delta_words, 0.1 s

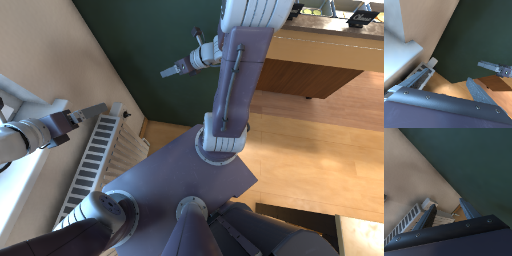R -87 540 461, -71 66 25, 59 35 73, 68. L -315 442 218, 14 73 67, 93 -32 16, 110. Camera 1352, 0 93 36, 100 0 0

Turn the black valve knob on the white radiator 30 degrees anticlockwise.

R left 26 down 30 near 8 tipaway 6 ccw 9 tipleft 6 close 11 L right 0
